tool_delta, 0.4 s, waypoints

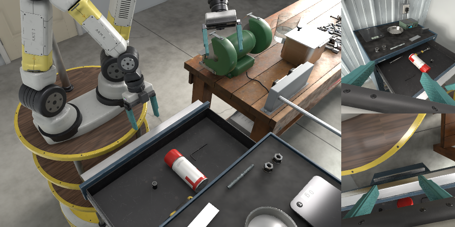R -96 832 755, 18 96 -20, 75 -1 66, 95. L 198 599 893, 7 55 -83, -99 14 1, 110. Camera 947, 0 73 69, 100 0 0

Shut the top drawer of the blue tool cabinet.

R508499517500501500500 L500500500500500500500
